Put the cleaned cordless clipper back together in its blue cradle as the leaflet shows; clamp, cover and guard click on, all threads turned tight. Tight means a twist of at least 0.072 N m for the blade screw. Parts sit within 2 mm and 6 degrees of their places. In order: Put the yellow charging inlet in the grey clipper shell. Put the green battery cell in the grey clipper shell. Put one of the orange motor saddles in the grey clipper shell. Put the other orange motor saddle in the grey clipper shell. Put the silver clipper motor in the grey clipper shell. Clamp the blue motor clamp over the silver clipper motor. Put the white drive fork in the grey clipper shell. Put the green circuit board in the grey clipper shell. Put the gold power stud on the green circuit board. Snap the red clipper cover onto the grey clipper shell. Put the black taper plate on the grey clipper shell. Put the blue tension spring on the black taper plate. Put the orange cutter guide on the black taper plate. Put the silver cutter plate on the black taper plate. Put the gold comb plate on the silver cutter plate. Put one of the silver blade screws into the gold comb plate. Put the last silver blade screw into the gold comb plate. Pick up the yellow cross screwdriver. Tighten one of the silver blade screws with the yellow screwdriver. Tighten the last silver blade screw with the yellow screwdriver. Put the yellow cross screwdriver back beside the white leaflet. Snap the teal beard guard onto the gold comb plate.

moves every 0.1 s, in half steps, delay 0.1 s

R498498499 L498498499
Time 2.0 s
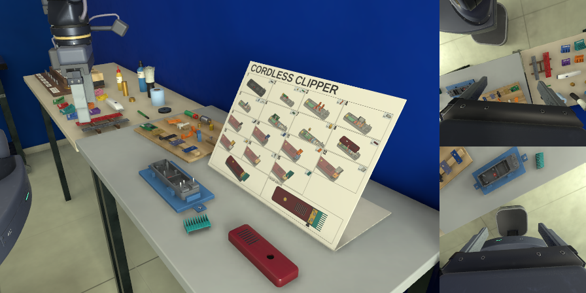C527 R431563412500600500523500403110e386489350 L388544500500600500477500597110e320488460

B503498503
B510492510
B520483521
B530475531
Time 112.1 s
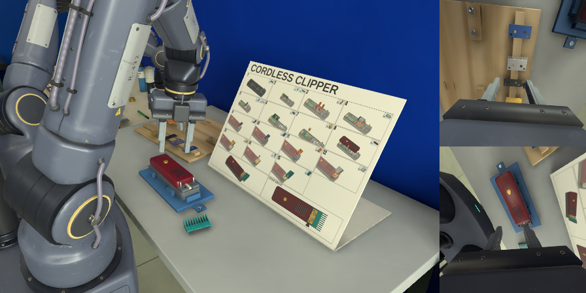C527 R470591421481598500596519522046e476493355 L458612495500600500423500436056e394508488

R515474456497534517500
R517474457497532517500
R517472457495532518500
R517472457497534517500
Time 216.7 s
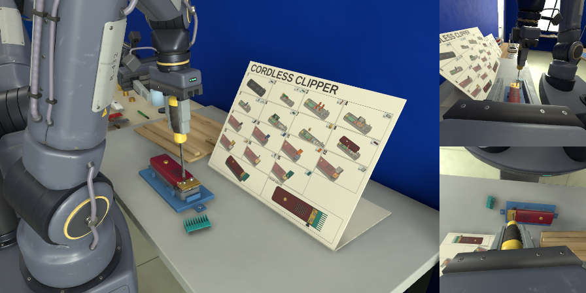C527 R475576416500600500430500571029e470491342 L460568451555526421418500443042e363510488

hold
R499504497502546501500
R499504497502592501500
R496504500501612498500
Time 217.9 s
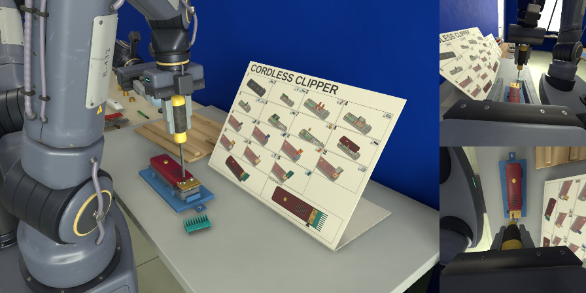C527 R475576416500600500586500551029e466490343 L460568451555526421418500443042e363510488

R502504497502614501500
R502504497502612501500
R501504498500614500500
R501504498500614500500
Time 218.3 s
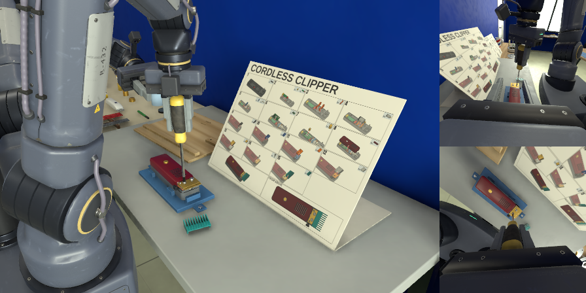C527 R475576416500600500596500473029e465489344 L460568451555526421418500443042e363510488

R502504497500614500500
R502504497500614500500
R502504497500614500500
R498504495501612498500
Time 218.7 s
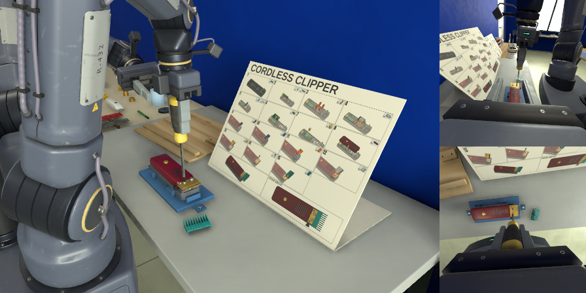C527 R476576416500600500548500412029e464489345 L460568451555526421418500443042e363510488

R498504495501616498500
R500504496500612500500e485498503
R499504493502614501500
R497504496500612500500
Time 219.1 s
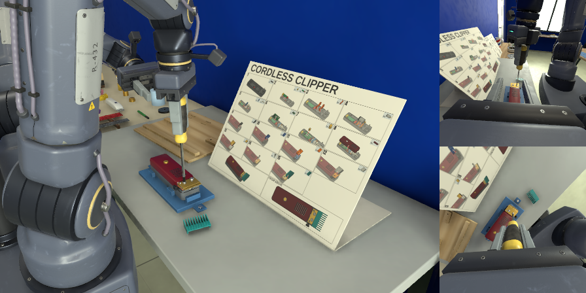C527 R476576416500600500469500405029e461488345 L460568451555526421418500443042e363510488

R497504496500602500500
R499498497500554500500
R499494497500500500500
R498492499500442500500
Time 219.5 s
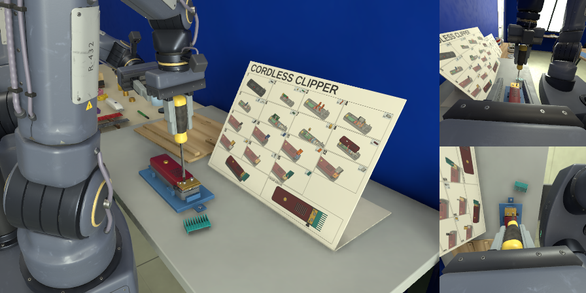C527 R476576416500600500425500434029e460488345 L460568451555526421418500443042e363510487

R500494500500406500500
R500496500500390500500
R498498499500386500500
R498500499500388500500
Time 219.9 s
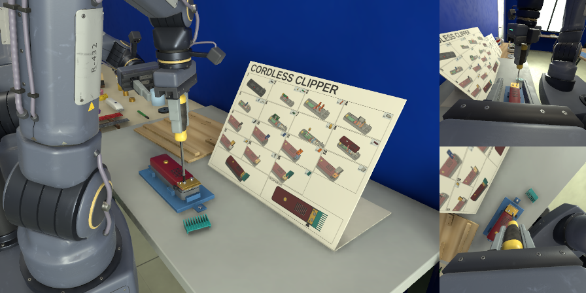C527 R476575416500600500483500401029e461488344 L460568451555526421418500443042e363510487

R498500499500388500500
R498498499500386500500
R498498499500384500500
R498498499500386500500
